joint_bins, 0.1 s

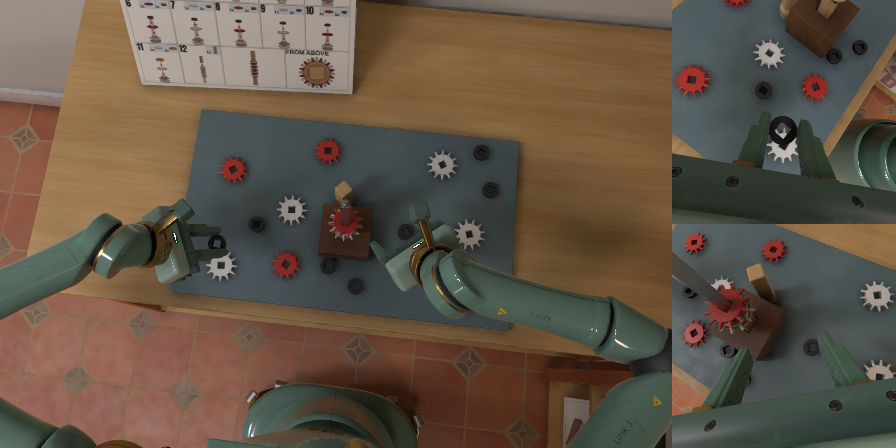R joints 88 43 -86 126 -147 78 24, 484 -76 137, 44 37 -82, 66 -75 2, 70. L joints 112 74 -117 127 -100 49 -28, 436 224 123, 25 -51 -82, -89 -45 1, 29. Torso joints 278. Base. Camera 274 -21 1125, 21 5 -98, 13 -99 -2

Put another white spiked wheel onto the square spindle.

124 139 129 120 146 111 104 162 132 118 134 128 128 133 139 3 128 128 128 128
